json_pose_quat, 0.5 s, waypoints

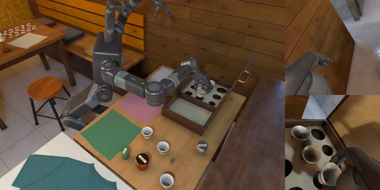R 613 -239 97, 0 0 -100, 98 -18 0, 47, tips 15 16 124, 24 78 125, 7 78 125, -10 41 60, -21 41 54. L 420 320 351, 0 0 -100, -100 0 0, 96, tips 15 12 123, 21 -106 124, 4 -106 125, -13 -107 122, -28 -104 102. Base. Camera 210 -1150 899, 2 75 -67, 100 -5 -2
{"right": {"position": [0.613, -0.239, 0.097], "rotation": [0.001, -0.767, -0.642, -0.001], "gripper": 0.047, "thumb": [0.015, 0.016, 0.124], "index": [0.024, 0.078, 0.125], "middle": [0.007, 0.078, 0.125], "ring": [-0.010, 0.041, 0.060], "little": [-0.021, 0.041, 0.054]}, "left": {"position": [0.420, 0.320, 0.351], "rotation": [0.001, 0.708, -0.707, 0.001], "gripper": 0.096, "thumb": [0.015, 0.012, 0.123], "index": [0.021, -0.106, 0.124], "middle": [0.004, -0.106, 0.125], "ring": [-0.013, -0.107, 0.122], "little": [-0.028, -0.104, 0.102]}, "base": [0.000, 0.000, 0.000]}

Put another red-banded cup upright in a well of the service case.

{"right": {"position": [0.612, -0.239, 0.087], "gripper": 0.033, "thumb": [0.016, 0.022, 0.124], "index": [0.023, 0.074, 0.124], "middle": [0.007, 0.077, 0.125], "ring": [-0.010, 0.040, 0.060]}, "left": {"position": [0.420, 0.320, 0.350]}}
